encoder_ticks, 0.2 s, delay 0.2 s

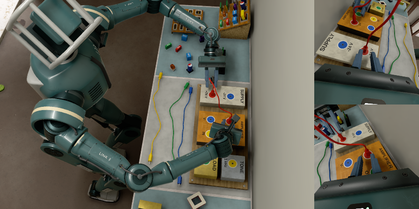R joints 73 26 -77 61 -63 53 -60, 622 -40 881, 17 77 -61, 98 -22 0, 24. L joints 75 47 -84 78 -50 57 -73, 548 142 882, 6 -79 -61, -100 -8 0, 24. Torso joints 336. Base. Camera 482 -697 2070, -11 51 -85, 99 12 -5
2876,2347,1171,2741,1336,2653,1362,24,2898,2579,1088,2930,1484,2702,1222,24,336,0,0,2048

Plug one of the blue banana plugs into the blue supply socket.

2982,2488,1092,2920,1276,2737,1489,24,2991,2650,1023,3076,1356,2730,1369,24,335,0,0,2048
